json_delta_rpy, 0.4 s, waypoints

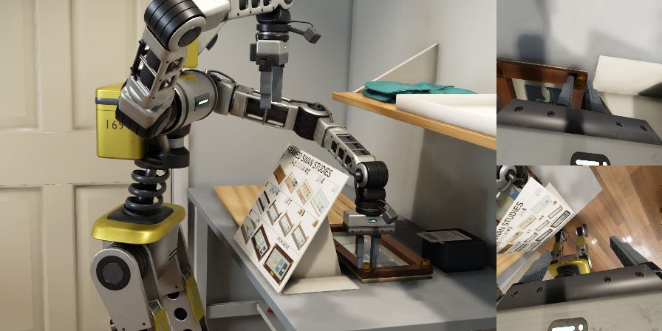R 303 -157 435, 0 0 -100, 0 -100 0, 110. L 508 16 47, 0 0 -100, -93 -37 0, 22. Base. Camera 577 -1622 600, -21 96 -20, 98 22 3

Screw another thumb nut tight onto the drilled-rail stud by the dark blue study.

{"right": {"position": {"x": -0.1, "y": -0.1, "z": 0.0}}, "left": {"position": {"x": -0.5, "y": -0.8, "z": -0.1}, "rotation": {"roll": 0.0, "pitch": 0.0, "yaw": -48.7}, "grip": 0.11}, "base": {"forward": 0.0, "left": -0.1, "turn_left": 0.0}}
